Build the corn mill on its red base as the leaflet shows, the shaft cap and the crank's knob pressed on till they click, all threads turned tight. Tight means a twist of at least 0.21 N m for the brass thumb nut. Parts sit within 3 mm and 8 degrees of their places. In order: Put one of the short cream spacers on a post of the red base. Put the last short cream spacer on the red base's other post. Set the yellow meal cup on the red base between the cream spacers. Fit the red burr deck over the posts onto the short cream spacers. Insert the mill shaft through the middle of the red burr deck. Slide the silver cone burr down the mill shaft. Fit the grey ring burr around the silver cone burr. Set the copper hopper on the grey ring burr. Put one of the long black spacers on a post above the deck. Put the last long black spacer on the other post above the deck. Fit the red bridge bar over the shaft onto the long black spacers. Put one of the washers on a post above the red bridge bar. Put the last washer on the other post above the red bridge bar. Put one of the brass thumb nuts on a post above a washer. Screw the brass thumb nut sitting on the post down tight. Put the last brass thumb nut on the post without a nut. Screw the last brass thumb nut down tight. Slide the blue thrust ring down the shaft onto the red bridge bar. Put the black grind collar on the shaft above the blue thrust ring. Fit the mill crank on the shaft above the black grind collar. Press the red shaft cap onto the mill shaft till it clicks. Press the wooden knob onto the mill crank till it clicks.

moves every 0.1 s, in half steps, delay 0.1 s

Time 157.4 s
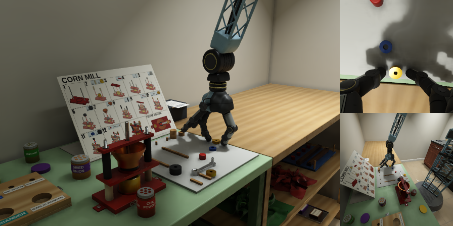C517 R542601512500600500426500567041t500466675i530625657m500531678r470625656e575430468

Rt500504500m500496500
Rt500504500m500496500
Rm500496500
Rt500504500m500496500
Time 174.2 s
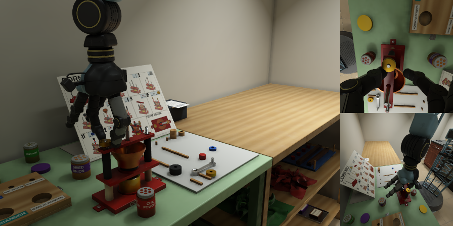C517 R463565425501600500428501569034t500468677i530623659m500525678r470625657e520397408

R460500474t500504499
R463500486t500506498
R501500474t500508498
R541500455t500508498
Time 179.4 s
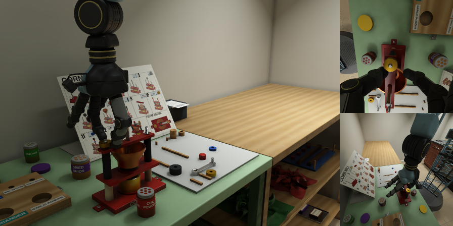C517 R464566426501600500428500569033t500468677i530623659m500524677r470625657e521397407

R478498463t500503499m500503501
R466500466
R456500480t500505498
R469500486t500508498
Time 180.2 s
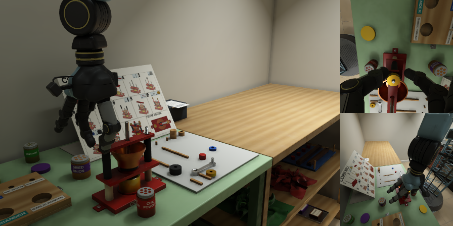C517 R460565417500600500428500569031t500473675i530623659m500527678r470625657e517397401

R515502518500458500500t500497501
R505500507498432501500
R499500498500422500500
R500500500500420500500
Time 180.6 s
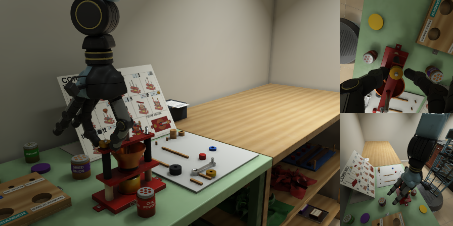C517 R463566420500600500410500543033t500471676i530623659m500527678r470625657e521397408

R500500500500420500500
R500500500500434500500
R500500500500464500500
hold
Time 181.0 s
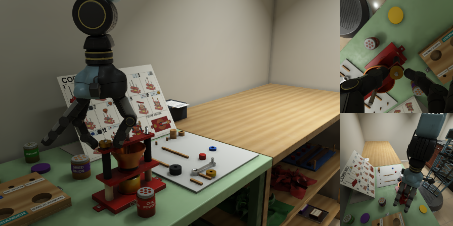C517 R463566420500600500400500494033t500471676i530623659m500527678r470625657e524398414

hold
hold
Rt500501500m500498500
Rt500505500m500495500
Rm500495500
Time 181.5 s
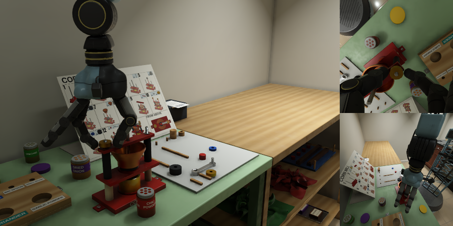C517 R463566420500600500400500493032t500471676i530623659m500526678r470625657e525398415

Rt500505500m500495500
Rt500505498m500492497
Rt500519492i500499501m500471487r500497503
R500500500500502500500t500531485i500495504m500455474r500493506
R500500500500518500500t500534483i500491507m500451470r500491508
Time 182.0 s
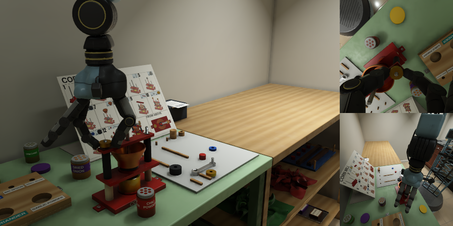C517 R463566419500600500400500493025t500475676i530622659m500523678r470624658e525398415

R501498502500536500500t500535482i500492507m500449468r500492506
R501498502500548500500i500492506m500450469r500491506
R500498500500552500500t500530486i500492505m500455475r500493505
R500498500500552500500t500527488m500459478
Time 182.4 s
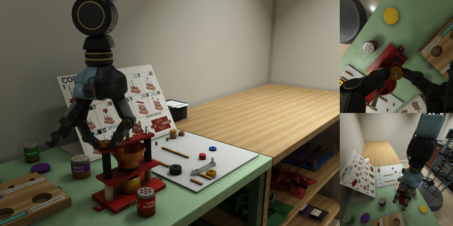C517 R463566419500600500401500514021t500476675i530613666m500521677r470610669e523398413

R500498500500552500500t500524490m500464482r500501499
R500498500500552500500t500527488m500459478
R500498500500552500500t500531485m500454473
R500498500499552498500t500534483m500450469e490498480
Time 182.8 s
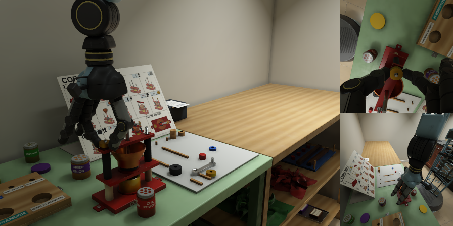C517 R463566419499600500412499548022t500476675i530602674m500521677r470603673e521397408

R500498500499554498500
R501498502500554500500
R502498499500552500500m500451470
R502498499500536500500
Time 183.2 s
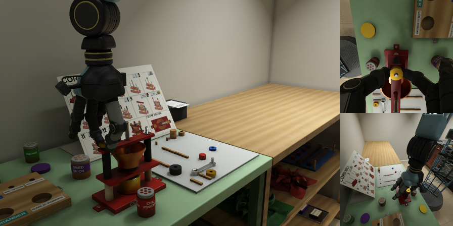C517 R463566420500600500434500575022t500476675i530601674m500521677r470602674e519396403

hold
hold
R508498505t500531485m500452471
Rt500530485m500453472
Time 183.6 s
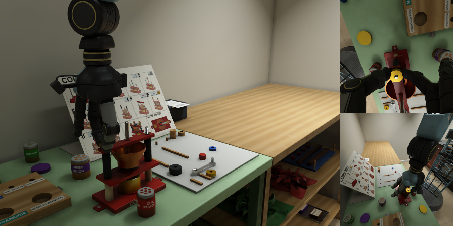C517 R462566419499600500447500585020t500478674i530601674m500521677r470602674e518396401

Rt500517493i500504498m500472488r500503498
Rt500502499i500501500m500497499r500501500
Rt500499500m500500501
Rm500500499
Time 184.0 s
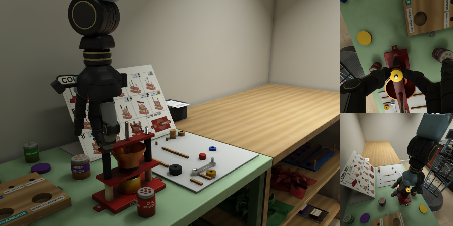C517 R462566419499600500447500585023t500476675i530603674m500522678r470602674e518396401

Rm500499499
Rt500500499m500499499
Rt500498500i500506497m500502500r500503498
hold
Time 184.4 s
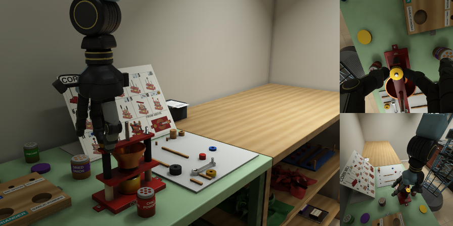C517 R463566420500600500448500585028t500474675i530600675m500524678r470603674e518396401

Rr500502499
Ri500501499r500500501
Ri500501500r500501500
hold
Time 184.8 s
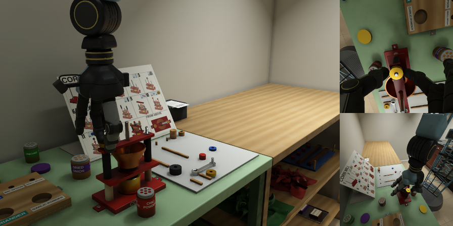C517 R463566420500600500447500585030t500473675i530605672m500526678r470605672e518396401

hold
hold
R501500502
hold
hold
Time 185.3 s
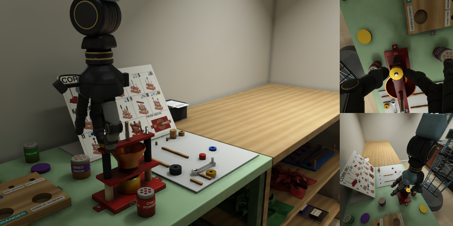C517 R463566420500600500447500585030t500473675i530606672m500526678r470606672e518396401

hold
Rt500498501i500519485m500497500r500519485
Rm500496500
Rm500496500
Rm500495500
